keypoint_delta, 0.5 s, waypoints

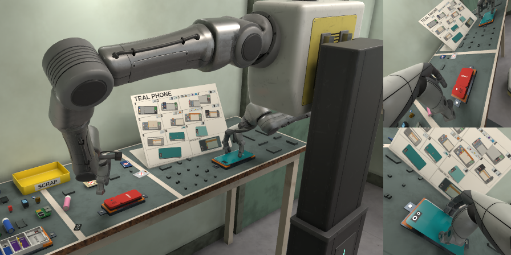R 189 661 1390, 3 100 -4, -62 5 78, 49, tips 13 19 134, 26 84 135, 7 86 136, -11 43 72. L -259 601 988, 0 100 -1, 3 -1 -100, 20, tips 15 -25 122, 17 -76 124, 7 -47 80, -11 -43 71. Base. Camera 697, 1 37 93, 100 -2 0

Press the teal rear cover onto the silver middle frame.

R511485500492503510497498503t500500500i500499500m500493499r500500500 L500500500t500500500i500500500m500500500r500500501 B500500500
